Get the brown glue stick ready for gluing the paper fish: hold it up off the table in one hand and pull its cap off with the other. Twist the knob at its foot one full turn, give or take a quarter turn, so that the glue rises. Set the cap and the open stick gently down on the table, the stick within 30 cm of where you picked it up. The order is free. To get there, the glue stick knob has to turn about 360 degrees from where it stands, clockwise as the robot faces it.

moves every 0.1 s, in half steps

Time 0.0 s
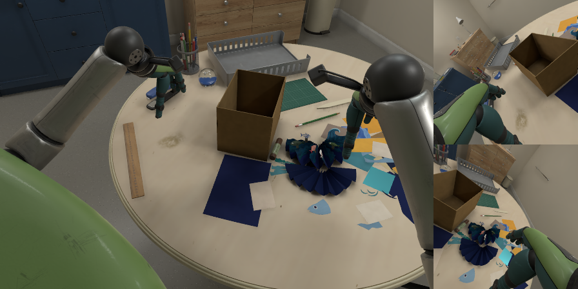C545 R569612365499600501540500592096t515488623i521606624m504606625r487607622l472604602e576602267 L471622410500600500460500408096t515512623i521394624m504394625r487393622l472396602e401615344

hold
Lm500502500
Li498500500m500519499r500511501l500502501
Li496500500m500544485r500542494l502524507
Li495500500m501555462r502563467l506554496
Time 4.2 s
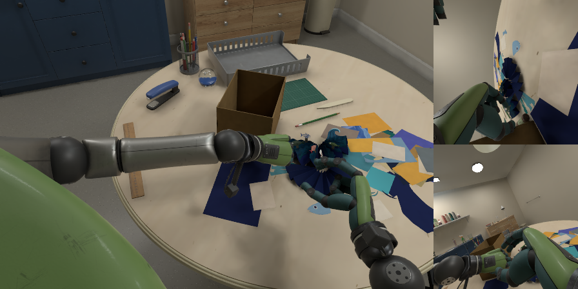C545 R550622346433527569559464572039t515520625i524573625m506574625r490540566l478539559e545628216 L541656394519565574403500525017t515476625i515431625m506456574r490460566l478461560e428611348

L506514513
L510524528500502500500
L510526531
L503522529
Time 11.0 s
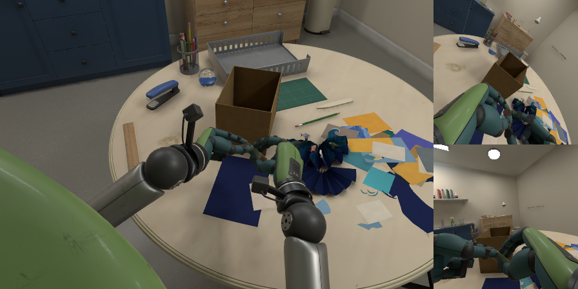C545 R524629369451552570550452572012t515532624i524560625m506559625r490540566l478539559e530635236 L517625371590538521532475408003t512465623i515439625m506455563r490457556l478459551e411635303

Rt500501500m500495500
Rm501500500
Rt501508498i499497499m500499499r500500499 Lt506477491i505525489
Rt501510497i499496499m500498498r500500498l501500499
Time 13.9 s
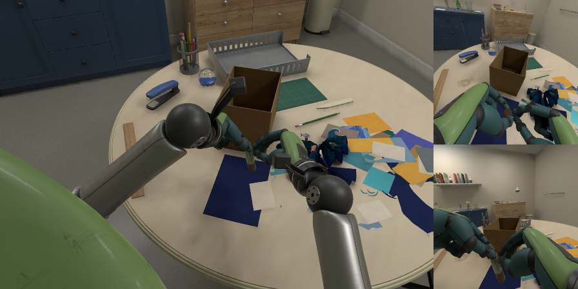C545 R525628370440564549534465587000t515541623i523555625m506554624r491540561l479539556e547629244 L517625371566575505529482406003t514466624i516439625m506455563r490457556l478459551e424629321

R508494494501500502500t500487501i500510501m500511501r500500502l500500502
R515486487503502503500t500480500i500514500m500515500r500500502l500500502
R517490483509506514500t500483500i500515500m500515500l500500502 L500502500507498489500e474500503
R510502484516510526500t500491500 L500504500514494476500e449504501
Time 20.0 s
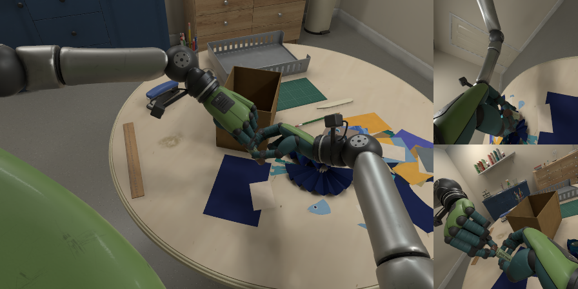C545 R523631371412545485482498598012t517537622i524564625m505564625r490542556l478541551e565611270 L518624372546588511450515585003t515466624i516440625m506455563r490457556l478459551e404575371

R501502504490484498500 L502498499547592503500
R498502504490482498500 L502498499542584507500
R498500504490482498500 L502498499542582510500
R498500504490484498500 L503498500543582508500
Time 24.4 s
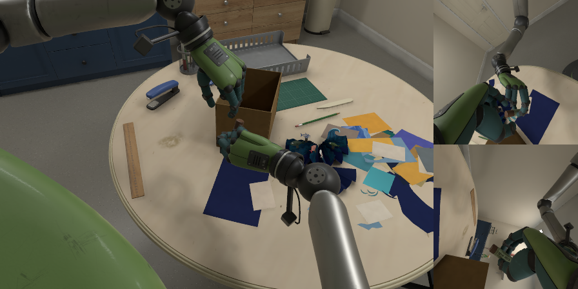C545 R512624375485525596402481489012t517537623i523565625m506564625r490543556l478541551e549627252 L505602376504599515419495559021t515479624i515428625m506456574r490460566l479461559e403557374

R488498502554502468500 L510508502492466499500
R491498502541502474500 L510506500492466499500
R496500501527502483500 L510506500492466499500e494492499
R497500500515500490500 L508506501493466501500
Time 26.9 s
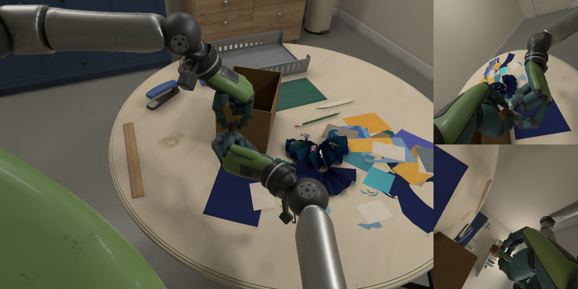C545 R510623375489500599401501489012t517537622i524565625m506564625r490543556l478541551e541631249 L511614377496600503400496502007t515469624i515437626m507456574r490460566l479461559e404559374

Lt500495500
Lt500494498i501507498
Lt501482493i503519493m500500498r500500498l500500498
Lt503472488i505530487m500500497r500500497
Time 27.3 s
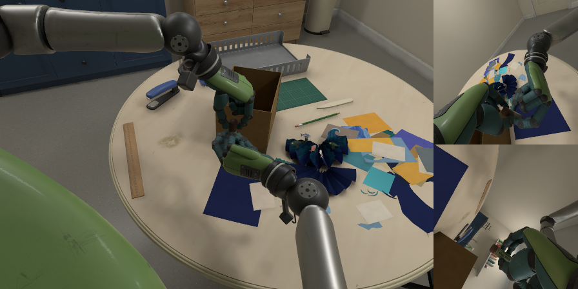C545 R510623375489500599401501489012t517537622i524565625m505564625r490543556l478541551e541631249 L511614377496600503400496502004t515466624i515438625m507456573r490460565l479461559e404559374

Lt504468485i506532484m500500497l501500497
Lm500500497r500500497
Li505531485m500500497r500500497l501499498
Rt501523489i499488497m500487495 Li505532484m500500497l500500498
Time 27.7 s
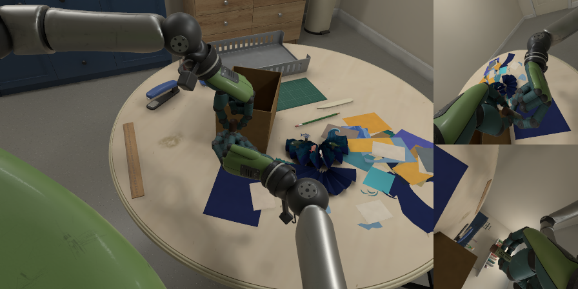C545 R510622375489500599401501489012t517537622i524566625m505564625r490543556l478541551e541631248 L511614377496600503400496502003t515465624i516439625m507456569r490460562l479460556e404559374

Rt502526487i499487496m500486494 L500496500t504468485m500500497r500500497l500500498
Rt502528487i498485496m500484494 L500492500
Rt502528486m500484493 L500488500m500500497r500499497l500499498
L500486500
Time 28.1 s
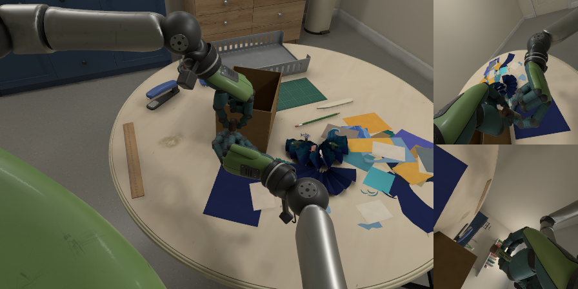C545 R510622375489499599401501489012t517538622i524565625m506564625r490543556l478541551e541631249 L510613377496600503400496502003t515465624i516439625m507456566r490460559l479460554e404559374

L502484499t505468484m500500497r500499498l500499498
L502484499
L502482499
L503480500m500499499r500499499l500499499
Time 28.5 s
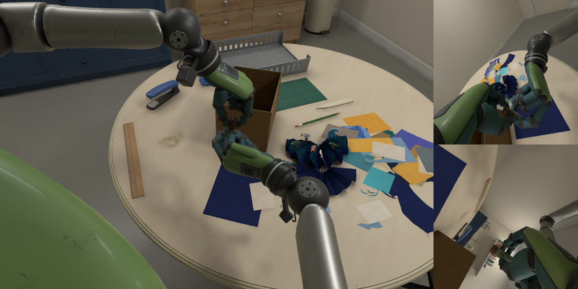C545 R511621375489499599401501489012t516538622i523565625m506564625r490543556l478541551e542631249 L510612377496600503400496502003t515465624i516439625m507456563r490459557l478459552e404558374

L503480500
L502484499
Rt509528486m499483492 L500488500r499498499
hold
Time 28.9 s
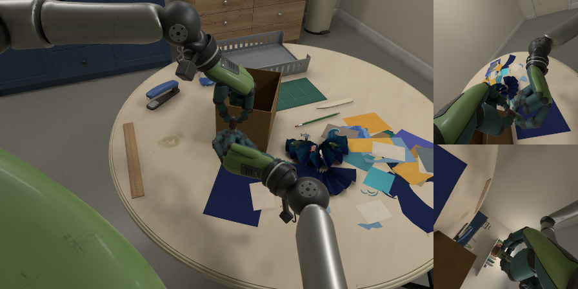C545 R511622375489499599401501489012t513537622i524565625m506564625r490543556l478541551e541631249 L511609377496600503400496502003t516465624i516438625m507455563r490458556l478458551e404557375

hold
Rt509529486i498485495
Rt510531484i498483495m499482492 Lt504467483i506535481
Rt510533482i498482494m499481491 L502494499t504465482i507537480
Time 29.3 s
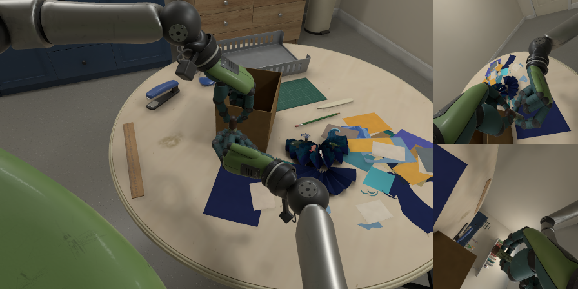C545 R511622375489499599401501489012t513537622i524565625m506564625r490543556l478541551e542631249 L511609377496600503400496502003t516465624i516438625m507455563r490457556l478458551e404557375

Rt510533482 L502490499t504465481i507537479
L500488500
L500486500
L500486500
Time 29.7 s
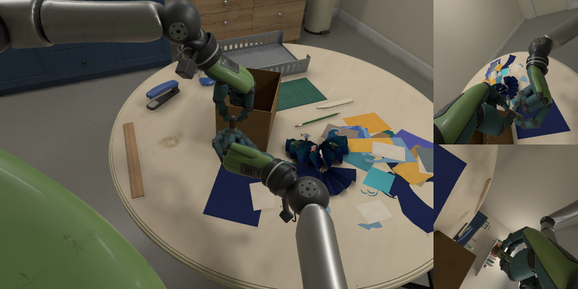C545 R511621375489499599401501489012t513537622i525565626m506564625r490543556l478541551e542631249 L511608377496600503400496502003t516465624i515438625m507455563r490457556l478458551e404556375

Rt512534481 L503486500
hold
L500492500
Rt505533481
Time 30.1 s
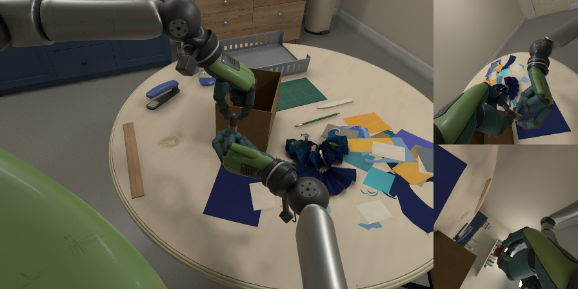C545 R510622375489499599401501489011t521538622i525565626m506563625r490543556l478541551e542631249 L511607377496600503400496502003t516465624i515438625m507455563r490457556l478458551e404556375

hold
hold
Rt503532482
hold
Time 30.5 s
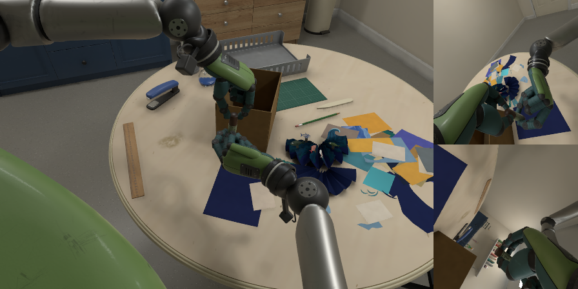C545 R510622375489499599401501489011t521538622i525564625m505564625r490543556l478541551e542631249 L511607377496600503400496502003t516465624i515438625m507455563r490457556l478458551e404556375

hold
hold
hold
hold
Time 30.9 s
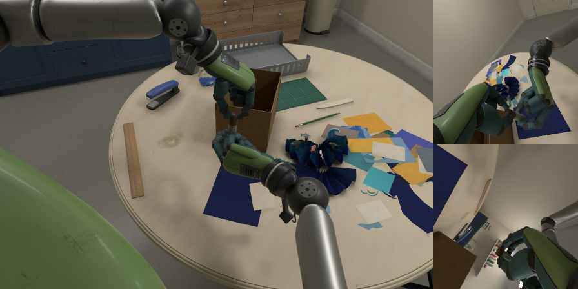C545 R510622375489499599401501489011t520538622i525565626m505564625r490543556l478541551e542631249 L511607377496600503400496502003t516465624i515438625m507455563r490457556l478458551e404556375

L500502500t503471487i506531485
Rt502529485i497484494m500483492 L500508500t501488496i502513496
Rt501527487i497486495m500484493 L499512498t500501500i500499500
Rt500525488m499485494 L497514500t500501500i500499500
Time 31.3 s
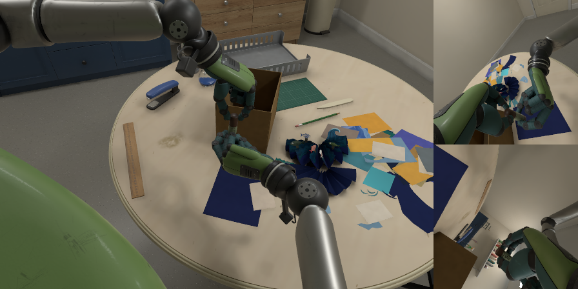C545 R510622375489500599401501489011t521538622i525565626m506564625r490543556l478541551e541631248 L511607377496600503400496502004t516465624i515438625m507455563r490457556l478458551e404557375

Rt500524489i498487496 L497516500t500502500i500499500
Rt499523489m500486494 L497518500t500502500i500499500
Rm501487495 Lt500506500i500497500m500500501r500501501l500500501
Rt499523490i498488496 L500504500t500509500i500493499m500501505r500502504l501502503
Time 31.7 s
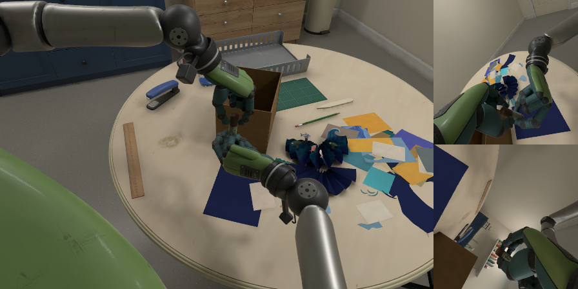C545 R510623375489500599401501489011t521538622i525565626m505563625r490543556l478541551e541631248 L511611377496600503400496502008t515468624i515434626m507455563r490457556l478458551e404558374

Rt498522490 Lm500501506l501503504
Li500498500m500500506r500502506l500501503
L501500502498500501500t500497500i500502500m499501507r500501507l501501506
L501500504489500506500i500503500
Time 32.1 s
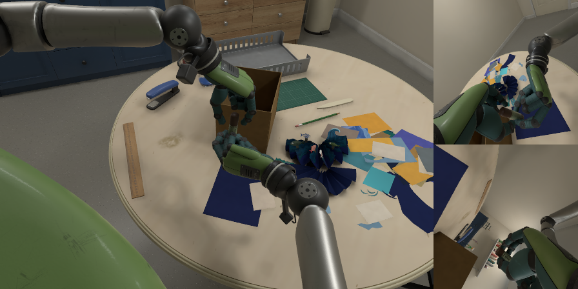C545 R510623375489500599401501489012t520537622i525565625m506563625r490543556l478541551e541631249 L511611377495600503400495502017t515475624i515429625m507456571r490460563l478460556e404558374

L504498507484500508500i500504500
L504500505487500506500t500497500i500504500l500500501
Li500504500
Rt497522490 Lt500498500i500504500
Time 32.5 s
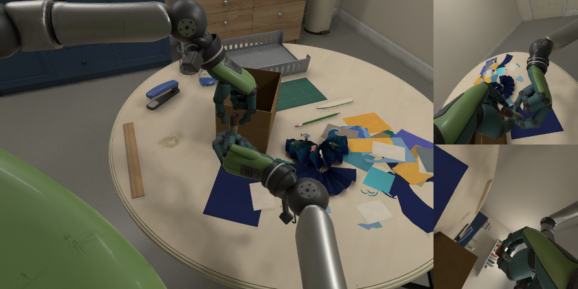C545 R510623375489500599401501489012t520537622i525565625m506563625r490543556l478541551e541631248 L511611378491599494400492503010t515471624i515433625m506457574r490460566l478461559e407558375

Lt500497500i500504500
Li500504500
Lt499497500i500504500
hold
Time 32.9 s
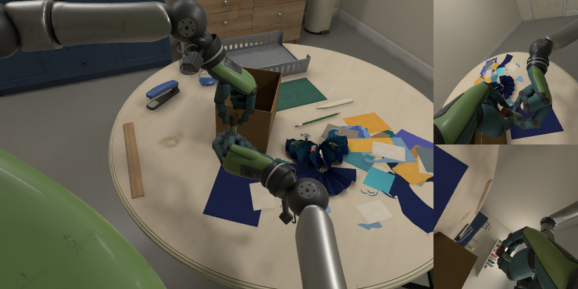C545 R510623375489500599401501489012t520537622i525565625m506564626r490543556l478541551e541631248 L511611378491599494400492503006t515468624i515437626m506457574r490460566l478461559e407558375

Lt500496499i500505498
Lt502485495i503516494m500499498r500500498l501499498
Lt503474490i505526489m500500497r500500497
Rt497522491i498489497 Lt503472488i505528488m500500497l501500497
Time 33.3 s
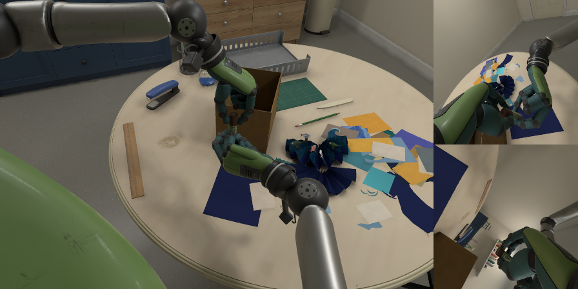C545 R510623375489500599401501489012t519537622i525565625m506564626r490543556l478541551e541631249 L511611378492599494400492503004t515467624i515439625m506456572r490460564l479460558e407558375

Lt503472488m500500497r500500497l501500498
Lm500500497r500500497l501500498
Rt497518492i498491497m500489495 Li505527487m500500497l500500498
Rt499507497i499497499m500496498 Lm500500497r500500497l500500498
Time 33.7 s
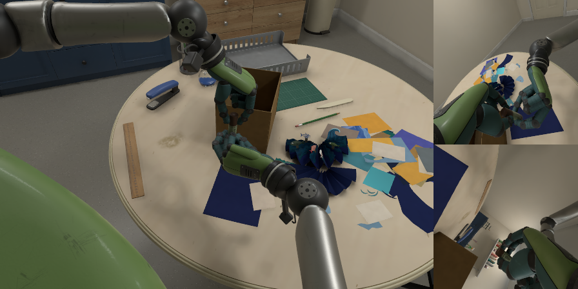C545 R510623375489500599401501489012t519537623i525565626m506564626r490543556l478541551e541631249 L511611378492599494400492503003t515466624i516439625m506456568r490460561l479460555e407558375

Rt500499500i500501500m500501500
Rt500499500m500501500 Lm500500497r500499497l500499498
Rt500498500i500501500m500501500
Rt500498500i500502500m500502500 Lm500500497r500499498l500499498
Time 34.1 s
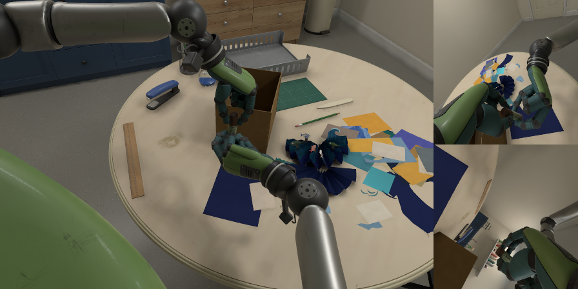C545 R510623375489500599401501489017t520535623i525567626m506566626r490543556l478541551e541631248 L511611378492599494400492503003t515466624i517439625m506456565r490459558l478459553e407558375

Rt499493501i500505500m500505500r500500501l500500501
Rt497491501r500499502l500500503 Lt505472487m500499498r500499499l500499499
Rt497492501i499502499m500502499r500498506l500499503
Rt497495501i499499500r500499504l501498505
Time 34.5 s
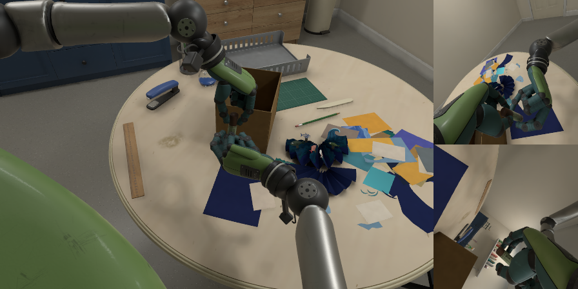C545 R510623375489500599401501489029t517526624i524571625m506570625r490541560l478541554e541631248 L511611378491599494400492503003t515466623i517439625m506455563r490458557l478458551e407558375

Rm501500500l500499503 Lt505472488r500499499
Rt499498500r500500502l500500503
R498496501498500501500t499499500r500500502l500500502
R498492501495500507500r500500502
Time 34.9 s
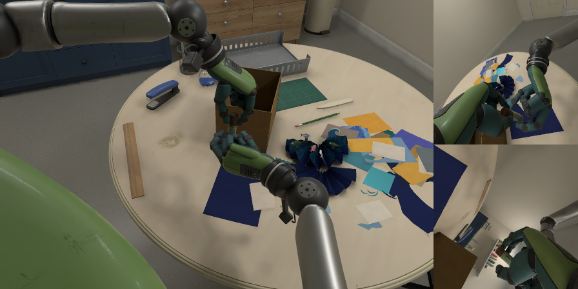C545 R510622375489500599401500489031t515524624i524570626m507570626r490541563l478540558e542631249 L511611378491599494400492503004t515466623i517439625m506455562r490457556l478458551e407558375

R496486501493500511500r500500502l501500501
R496484501493500511500r500500502l501500501
R496486501495500509500
R497494500497500505500r500499501
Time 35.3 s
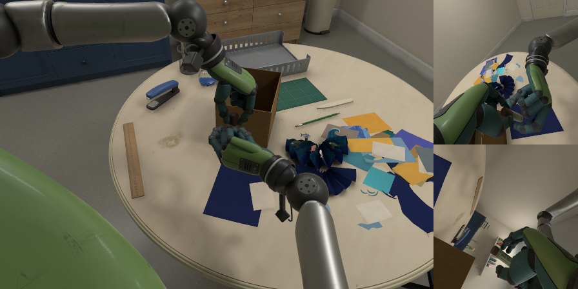C545 R509619376488504599401493489032t515524624i524570626m507570626r490541565l479540559e542630249 L511611378491599494400492503004t515466623i517439625m506455562r490457556l478458551e407558375

R500498500r500499501l500499501 Lt506472487
hold
hold
hold
